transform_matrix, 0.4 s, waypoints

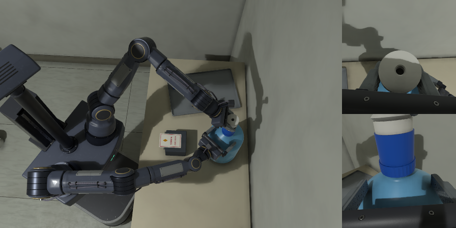R 603 402 235, 27 94 -20, 96 -28 0, 110. L 616 428 347, 64 22 -73, 32 -95 -1, 54. Base. Camera 667 -158 1565, -23 36 -90, 86 51 -2
right matrix: 0.052 0.961 0.273 0.603 0.190 -0.278 0.942 0.402 0.980 0.003 -0.197 0.235; gripper: 0.110
left matrix: 0.696 0.324 0.641 0.616 0.234 -0.946 0.223 0.428 0.678 -0.005 -0.735 0.347; gripper: 0.054
base: 0.000 0.000 0.000

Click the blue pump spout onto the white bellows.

right matrix: 0.054 0.961 0.272 0.603 0.195 -0.277 0.941 0.402 0.979 0.003 -0.202 0.233
left matrix: 0.699 0.324 0.638 0.614 0.234 -0.946 0.224 0.427 0.676 -0.007 -0.737 0.349; gripper: 0.044
base: 0.000 0.000 -0.001
